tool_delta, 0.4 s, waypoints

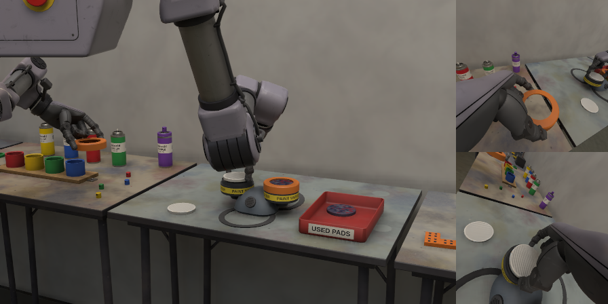R 26 414 1436, -3 100 -3, -48 1 88, 43, tips 15 7 124, 24 86 126, 5 44 64, -12 42 58, -28 39 53. L -373 355 1526, 51 77 -37, -51 -7 -86, 53, tips 14 -2 124, 25 -93 126, 5 -45 62, -12 -43 56, -28 -40 51. Base. Camera 499, 0 24 97, 100 1 0

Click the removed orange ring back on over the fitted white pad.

R500500503499501499486t501508500i499491500m500500500r500499501l500499501 L500500500501500500486t507453492i495554488m500500500r500501500l500501501 B500500500
